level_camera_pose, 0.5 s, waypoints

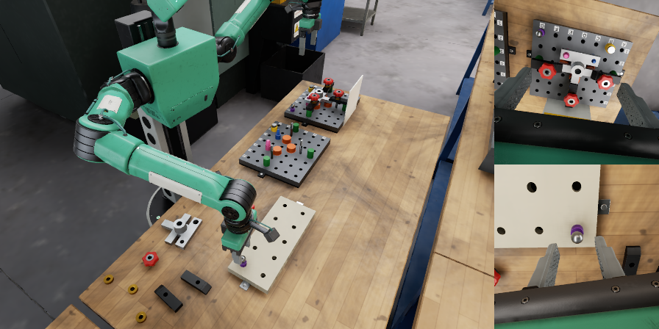R -42 736 464, 0 100 1, -40 1 -92, 46. L 232 538 1305, 0 100 0, 51 0 86, 110. Base. Camera 824, -3 67 74, 100 4 0
R489684366500600501460501408046 L558634576500600500551500586110 B500500500

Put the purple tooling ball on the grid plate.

R489685366501600500460500408046 L558634577
